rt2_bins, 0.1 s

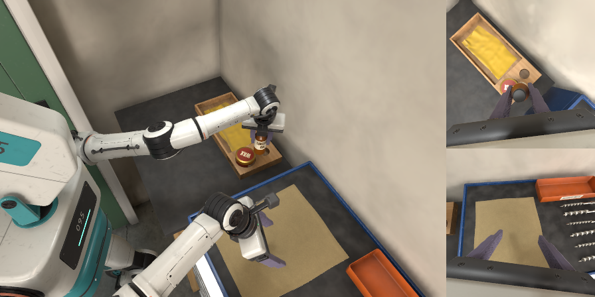R 633 -26 230, 48 11 -87, 21 -98 -1, 98. L 628 375 161, 3 27 -96, 99 -14 -1, 41. Camera 523 -339 1014, -2 62 -79, 100 2 -1

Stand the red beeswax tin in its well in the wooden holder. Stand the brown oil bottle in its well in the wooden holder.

0 128 128 128 128 128 128 59 131 134 125 127 127 113 194
